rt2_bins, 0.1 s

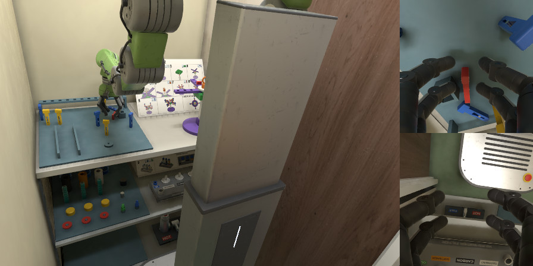R 215 -186 665, -21 0 -98, -17 99 3, 50, tips 18 -33 147, 18 33 147, -18 33 147, -18 -33 147. L 612 201 901, 6 -3 -100, 42 91 0, 27, tips 19 21 147, 18 -21 147, -18 -21 147, -18 21 147. Base. Camera -535 403 1469, 74 -46 -49, -46 -88 13

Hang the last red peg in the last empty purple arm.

0 128 128 128 128 128 128 154 128 128 128 128 128 128 128 128 128 128 128 128 128 127 122 128 128 128 201 128 128 128 128 128 128 128 128 128 128 128 128 128 128 128
